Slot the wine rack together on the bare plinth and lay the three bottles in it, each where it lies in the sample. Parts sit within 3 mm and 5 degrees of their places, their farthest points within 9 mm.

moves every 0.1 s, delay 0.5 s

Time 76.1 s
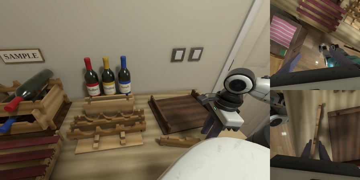C534 R576607323500600500509500600028e628547269 L405540225500600500573500568128e410493152 E457534

R500525500e500504500
R500521500
R500515501
R500509500
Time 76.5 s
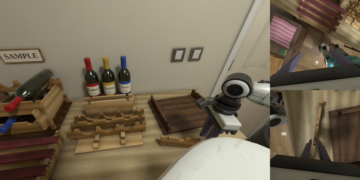C534 R576612323500600500509500600028e628547269 L405540225500600500573500568128e410493152 E457534

R500505500
hold
hold
R500500500500500500472
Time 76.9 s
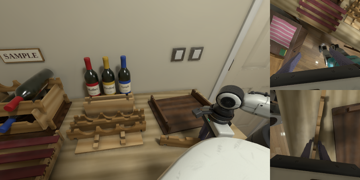C534 R576621323500600500509500600028e628547269 L405540225500600500573500568128e410493152 E457534

hold
hold
hold
hold
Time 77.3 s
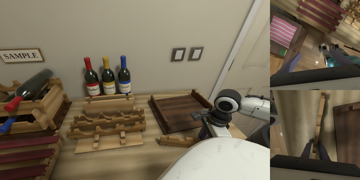C534 R576625323500600500509500600028e628547270 L405540225500600500573500568128e410493152 E457534

hold
hold
hold
R500501500
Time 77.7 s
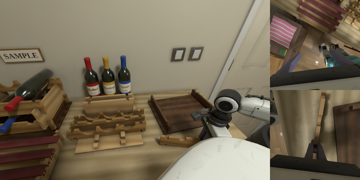C534 R576625323500600500509500600012e628547270 L405540225500600500573500568128e410493152 E457534

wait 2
R500496500
R500490500
R500479500e500500497
R500469500e500501497
R500466500e500500499
R500468499e500500501
R500476500
R500485500
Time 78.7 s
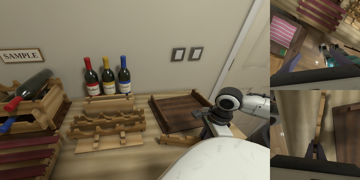C534 R576623323500600500509500600012e628546269 L405540225500600500573500568128e410493152 E457534

R500493500
hold
hold
R500499505500499500500
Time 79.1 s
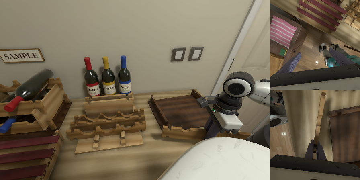C534 R576608323500600501509499600012e628547268 L405540225500600500573500568128e410493152 E457534

R501499511500498500500
R503499520500495500500
R505498529500493500500
R506498538501490500500e497498528
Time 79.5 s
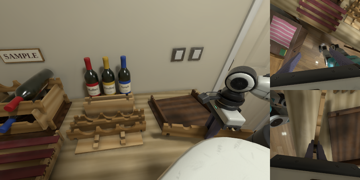C534 R576606323500600500509500600012e628546269 L405540225500600500573500568128e410493152 E457534

R506498544501487500500e495501532
R506500544501487500500
R506502541501488499500
R505505532501490499500
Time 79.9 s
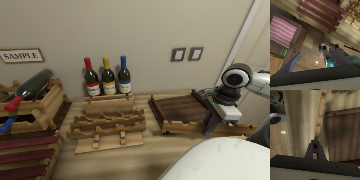C534 R577605329500600500504500600012e628546273 L405540225500600500573500568128e410493152 E457534

R504506523501493500500
R502506513501497500500
R501504505
R500502501
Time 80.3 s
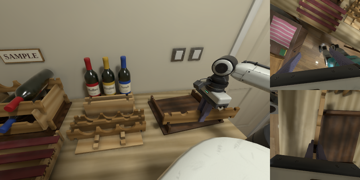C534 R579605346499600500488500599012e625545287 L405540225500600500573500568128e410493152 E457534

hold
hold
hold
R500501499
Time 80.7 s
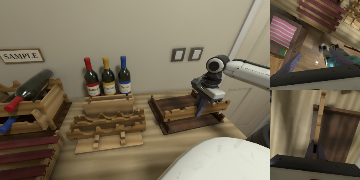C534 R581608356500600500477500597012e623544294 L405540225500600500573500568128e410493152 E457534

R500504499
R500508499
R500511499
R500513500
R501513500e499504501
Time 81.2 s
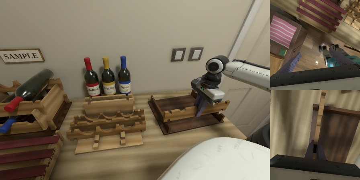C534 R581609357500600501477499597012e623544294 L405540225500600500573500568128e410493152 E457534

R500514500
R500517500
R500517500
R500515500499500500500
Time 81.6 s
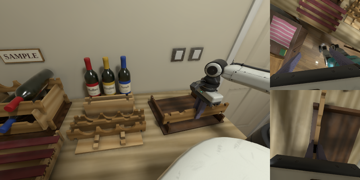C534 R581613356500600500477500597012e623543294 L405540225500600500573500568128e410493152 E457534

R500510500
R500508500
R500505500
R500502500
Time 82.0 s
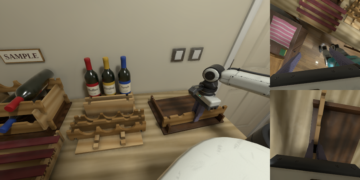C534 R581618357500600501477499597012e623544295 L405541225500600500573500568128e410493152 E457534

hold
R500501500
hold
hold
